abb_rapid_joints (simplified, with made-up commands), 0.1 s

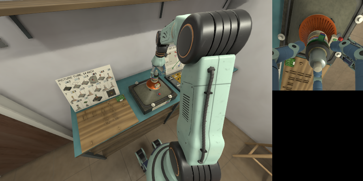R joints 25 19 89 5 63 163, 457 -214 280, 0 0 -100, -98 18 0, 54, tips 0 -35 146, 30 17 146, -30 17 146. Torso joints 236. Base. Camera 42 175 739, 56 -29 -77, -46 -89 0
MoveAbsJ [25.3,19.3,88.7,4.6,63.2,163.0], v10, fine, tool0;
g_MoveTo 53.6;
Set_thumb [0.0,-35.0,146.3];
Set_index [29.8,17.1,146.1];
Set_middle [-30.4,17.5,146.2];
Set_torso [236.2];
Set_base [0.0,0.0,0.0];

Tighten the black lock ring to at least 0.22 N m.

MoveAbsJ [25.4,19.3,88.7,4.7,63.3,146.2], v10, fine, tool0;
g_MoveTo 54.5;
Set_thumb [0.0,-35.3,146.3];
Set_index [30.7,17.5,146.0];
Set_middle [-30.6,17.5,146.2];
